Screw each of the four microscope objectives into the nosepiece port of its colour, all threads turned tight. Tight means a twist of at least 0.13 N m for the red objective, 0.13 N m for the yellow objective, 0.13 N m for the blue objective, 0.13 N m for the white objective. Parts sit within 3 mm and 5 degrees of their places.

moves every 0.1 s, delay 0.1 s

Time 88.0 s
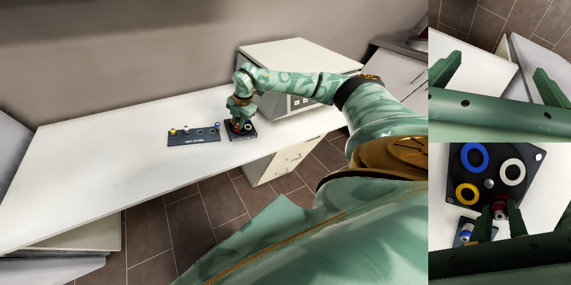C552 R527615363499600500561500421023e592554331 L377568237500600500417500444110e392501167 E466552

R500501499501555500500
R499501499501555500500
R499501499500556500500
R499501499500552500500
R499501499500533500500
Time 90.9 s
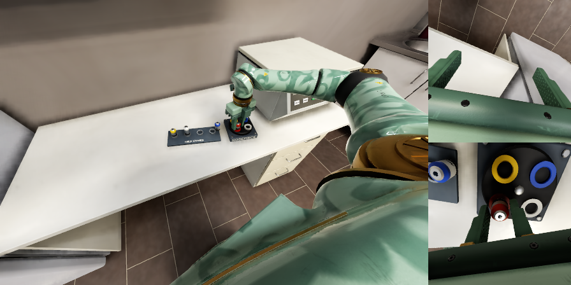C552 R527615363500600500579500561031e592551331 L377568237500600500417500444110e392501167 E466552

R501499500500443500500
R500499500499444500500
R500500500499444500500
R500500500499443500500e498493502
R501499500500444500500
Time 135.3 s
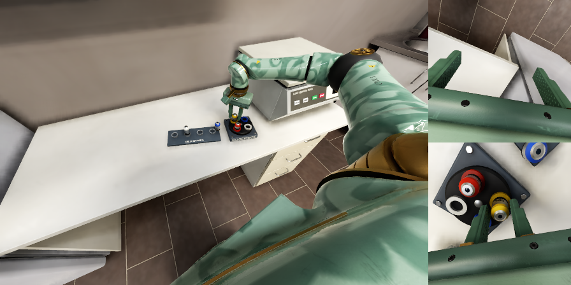C552 R525613375500600500406500534031e584542336 L377568237500600500417500444110e392501167 E466552

R500499500499467500500
R500499500500487500500
hold
hold
R501500499500508500489
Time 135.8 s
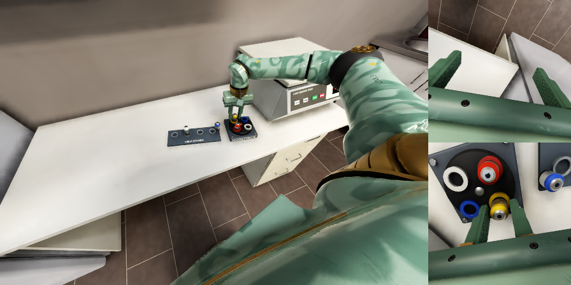C552 R525613375500600500401500484031e584541336 L377568237500600500417500444110e392501167 E466552

R501500499500519500500
R500499500500534500500
R500499500500548500500
R500499500500555500500
R500499500501557500500
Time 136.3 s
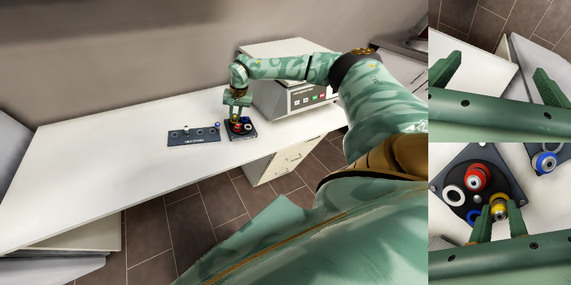C552 R525614375500600500405500530023e584542336 L377568237500600500417500444110e392501167 E466552

R501499500501556500500
R501499500501557500500
R500499500501557500500
R500500500501557500500
R500500500501557500500
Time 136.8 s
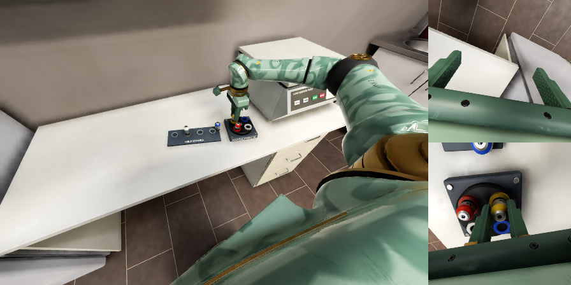C552 R525614375500600500479500598023e584545336 L377568237500600500417500444110e392501167 E466552

R501499499501556500500e500503500
R501500499501556500500
R500500499501556500500
R500500499501556500500
R500500499501557500500
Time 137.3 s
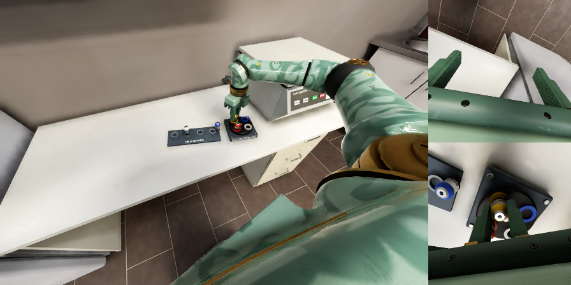C552 R525614375500600500574500567023e585548335 L377568237500600500417500444110e392501167 E466552

R500500499501556500500
R500500499501557500500
R500500499500556500500
R500500499500556500500
R500500499500556500500
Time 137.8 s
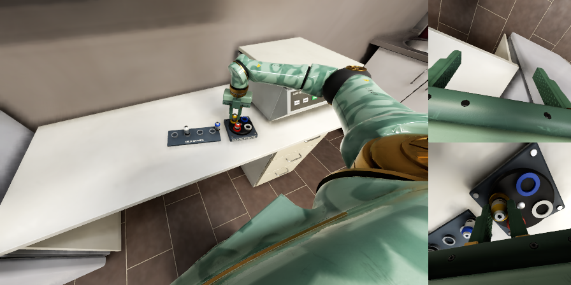C552 R525614375499600500595501469023e585551335 L377568237500600500417500444110e392501167 E466552

R500500499500556500500e499503500
R500500499500556500500
R500500499501557500500
R500500499501556500500
R500500499500557500500
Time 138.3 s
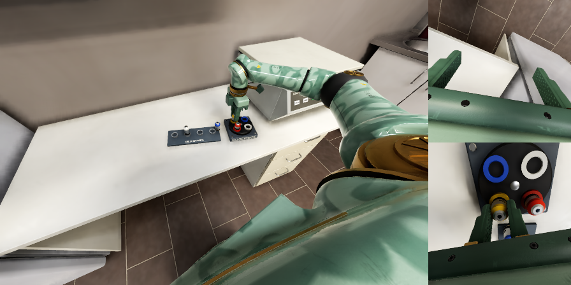C552 R525614375500600500521500402023e585554334 L377568237500600500417500444110e392501167 E466552

R500500499500556500500
R500499499501553500500
R500499499500533500500
R500499499500513500500
hold
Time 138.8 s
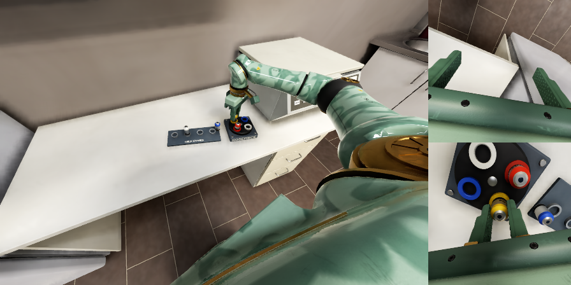C552 R525614375500600500436500423023e584557333 L377568237500600500417500444110e392501167 E466552

hold
R500499499500491500510
R500499499500481500508
R500499500500465500500
R500500500500452500500
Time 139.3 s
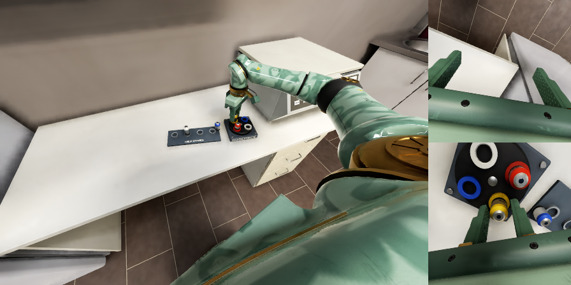C552 R525614375500600500444500417031e584557334 L377568237500600500417500444110e392501167 E466552

R500500500500445500500
R501499500500444500500
R501499500499444500500
R500499500499443500500
R500500500500444500500
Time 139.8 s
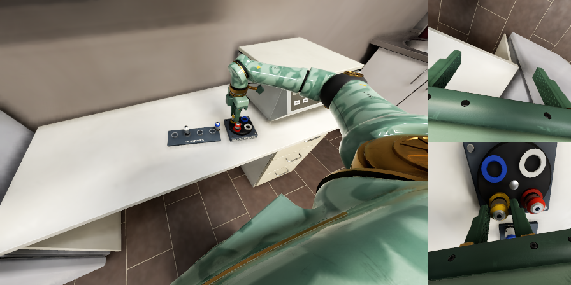C552 R525614375500600500538500407031e585554334 L377568237500600500417500444110e392501167 E466552

R500499500500443500500
R501499500500444500500
R501500500499444500500
R500500499499444500500
R500499499500443500500
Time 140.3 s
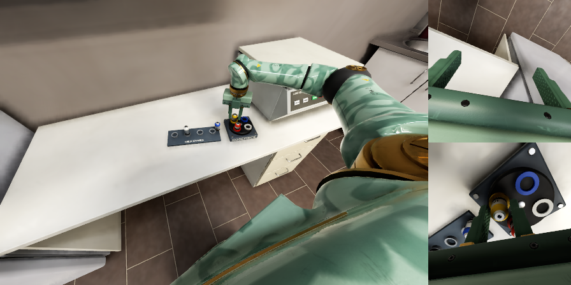C552 R525614375500600500599500486031e585550335 L377568237500600500417500444110e392501167 E466552

R500499500500444500500
R500499500500444500500
R500500500499444500500
R501499500499443500500
R500499499499443500500
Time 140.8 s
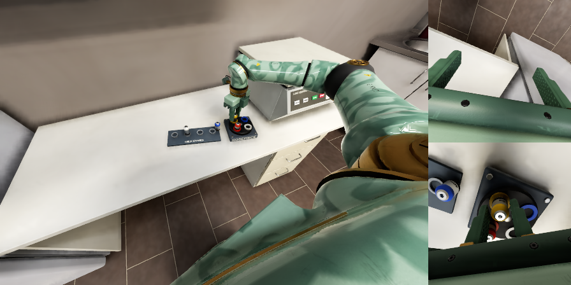C552 R525614375500600500562500579031e584548336 L377568237500600500417500444110e392501167 E466552

R500499499500443500500
R500500500500443500500
R501499500499444500500e499492501
R501500500499444500500
R500499500499444500500
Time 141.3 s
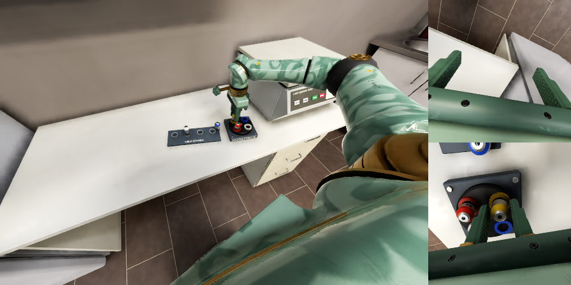C552 R525614375500600500462500593031e584545336 L377568237500600500417500444110e392501167 E466552

R500499500500443500500
R500500499500443500500
R500500499499443500500
R500499500499447500500
R500499500500466500500
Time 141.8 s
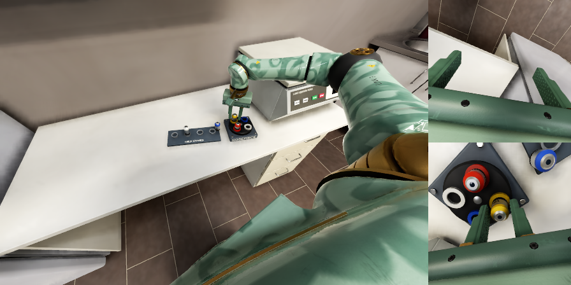C552 R525614375500600500401500515031e584542336 L377568237500600500417500444110e392501167 E466552

R500499500500487500500
hold
hold
R501500499500508500489
R501500499500519500500
